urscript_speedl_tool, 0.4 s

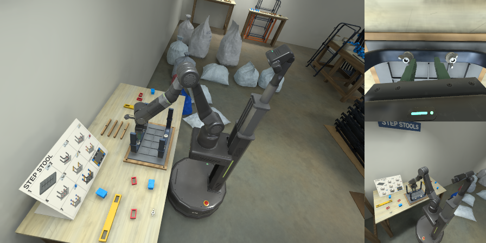R -131 969 846, 0 100 -1, 3 1 100, 40. Base. Camera 1047, 11 68 72, 99 -16 0

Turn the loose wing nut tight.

speedl(in_tool([0.004, -0.082, 0.001, -0.01, -0.01, -0.39]), a=5)
rq_move(163)
set_base([0.000, 0.000, 0.000])
